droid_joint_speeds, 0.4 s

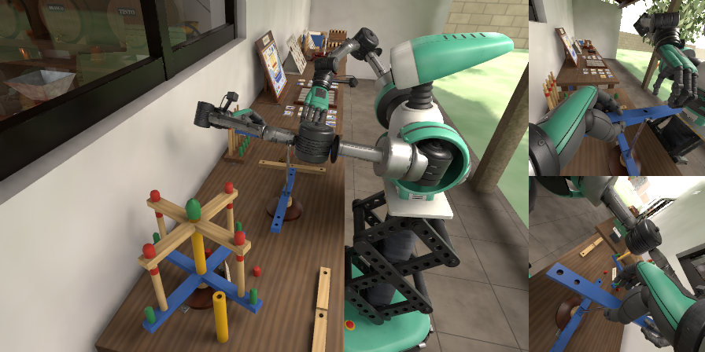R joints -35 138 69 123 137 -39 -34, 351 36 334, 21 14 -97, -11 99 12, 53, tips 15 12 124, 21 80 125, 4 80 125, -12 80 122, -27 81 109. L joints 104 9 -100 22 165 -116 -45, 507 64 320, -75 -13 -65, 0 98 -19, 16, tips 16 -33 123, 21 -57 123, 3 -70 126, -13 -66 122, -28 -62 109. Torso joints 248. Base. Camera 317 978 774, 17 -81 -56, -98 -22 2

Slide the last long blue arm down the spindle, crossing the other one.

[0.00, 0.02, 0.00, 0.00, 0.00, 0.01, 0.01, 0.59, 0.000, 0.005, 0.000, 0.000, -0.002, 0.000, 0.000, -0.002, 0.000, 0.000, 0.000, 0.000, 0.000, 0.000, 0.000, 0.00, -0.01, 0.00, -0.02, 0.00, -0.01, 0.00, 0.99, -0.003, 0.005, 0.002, 0.000, -0.005, 0.000, 0.000, 0.000, 0.000, 0.001, -0.003, 0.001, 0.000, 0.000, 0.000, 0.000, 0.000, 0.000, 0.000]
